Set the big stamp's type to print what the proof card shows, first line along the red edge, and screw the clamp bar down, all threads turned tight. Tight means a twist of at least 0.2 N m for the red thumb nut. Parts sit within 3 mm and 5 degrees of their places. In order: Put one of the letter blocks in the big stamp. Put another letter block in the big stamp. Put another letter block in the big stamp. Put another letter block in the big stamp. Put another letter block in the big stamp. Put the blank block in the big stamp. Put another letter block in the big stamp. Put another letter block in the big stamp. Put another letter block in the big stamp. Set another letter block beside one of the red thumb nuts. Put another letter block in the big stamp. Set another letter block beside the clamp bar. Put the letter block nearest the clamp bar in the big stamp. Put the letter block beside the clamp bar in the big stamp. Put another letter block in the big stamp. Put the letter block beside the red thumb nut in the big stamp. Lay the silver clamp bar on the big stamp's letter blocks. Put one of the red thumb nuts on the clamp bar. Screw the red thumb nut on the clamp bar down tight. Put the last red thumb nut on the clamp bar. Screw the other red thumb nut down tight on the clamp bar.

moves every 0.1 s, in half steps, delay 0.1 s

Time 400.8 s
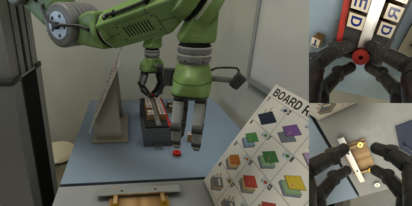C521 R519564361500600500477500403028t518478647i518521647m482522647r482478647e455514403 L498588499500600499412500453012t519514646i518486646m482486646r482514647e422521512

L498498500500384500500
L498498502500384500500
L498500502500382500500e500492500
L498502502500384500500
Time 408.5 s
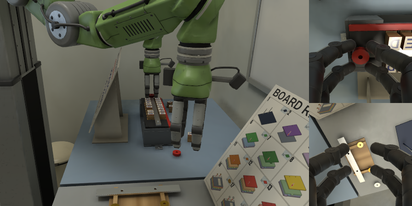C521 R519564361500600500477500403028t518478647i518521647m482522647r482478647e455514403 L498588499500600500527500404013t518515646i518486647m482485647r482514647e423512512

L498500502
L498498500500496500500
hold
hold
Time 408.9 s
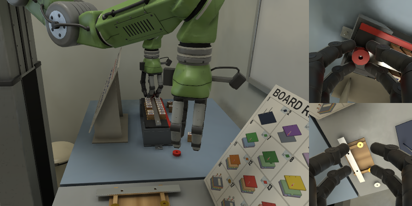C521 R519564361500600500477500403028t518478647i518521647m482522647r482478647e455514403 L498588499500600500547500412013t518515646i518486647m482485647r482514647e423512512

Lt500497500i500504500m500504500r500497500
Lt500495500i500506500m500506500r500494500
Li500506500m500506500
Lt500495500i500506499m500506499r500494499
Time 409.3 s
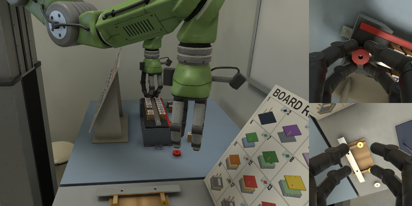C521 R519564361500600500477500403028t518478647i518521647m482522647r482478647e455514403 L498588499500600500546500411004t518510647i518490647m482490647r482510647e423512512

Lt500495500i500506499m500506499r500494499
Lt500495500
Lt500498499i500504499m500503499r500497499
Lt500494497i500509496m500509496r500491496
L498500500500508500500i500508497m500508497r500492497
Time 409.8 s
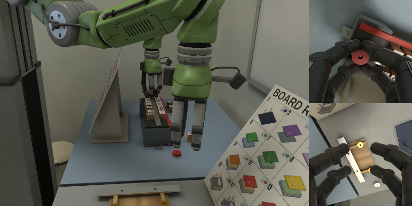C521 R519564362500600500477500403028t518478647i518521647m482522647r482478647e455514403 L498588499500600500546500411000t518507647i518493647m482493647r482507647e423512512

L498500500500546500500t500495498
L498498500500588500500
L498498502500610500500t500495498i500509496m500509496r500492496
L498500502500614500500t500494498i500511496m500510496r500490496
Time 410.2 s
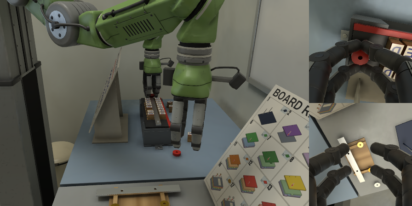C521 R519564362500600500477500403028t518478647i518521647m482522647r482478647e455514403 L498588499500600500507500400000t518506646i518494647m482494647r482506647e423513512

L498500500500616500500t500493497i500512495m500511495r500489495
L498498500498616500500t500492496i500513494m500512494r500487494
L498500502498616500500t500491496i500514493m500513494r500486494
L498500502500616500500i500515493m500514493r500485493
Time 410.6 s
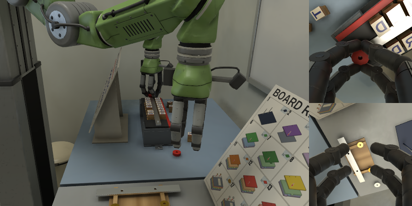C521 R519564361500600500477500403028t518478647i518521647m482522647r482478647e455514403 L498588499500600499431499428000t518506646i518494647m482495647r482506647e423516512

L498498500500616500500t500491496
L498498500500614500500
L498500502500614500500
Re500498500 L498498500500616500500e498520500
